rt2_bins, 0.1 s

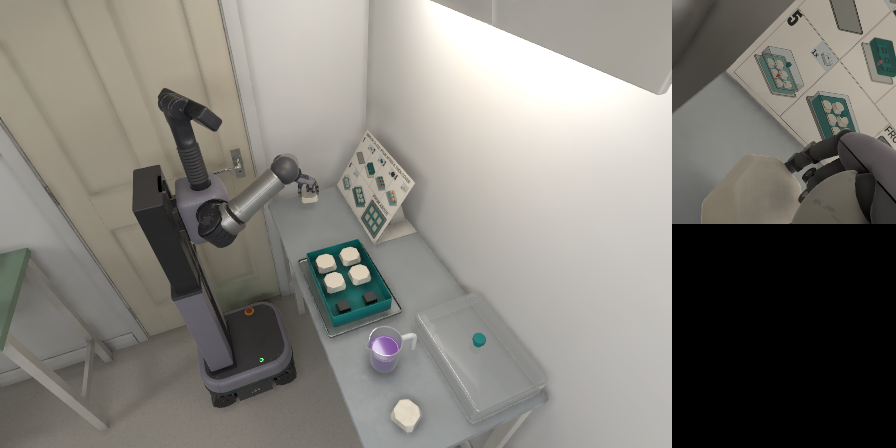R 455 137 82, 0 1 -100, 98 -18 0, 41, tips 13 2 105, 12 76 106, 6 36 55, -8 34 51. Base. Camera 132 -1125 1099, 24 69 -68, 93 -36 -3

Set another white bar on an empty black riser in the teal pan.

0 129 110 131 127 127 117 171 128 128 128 128 128 128 128 128 128 128 128 128 128 128 128
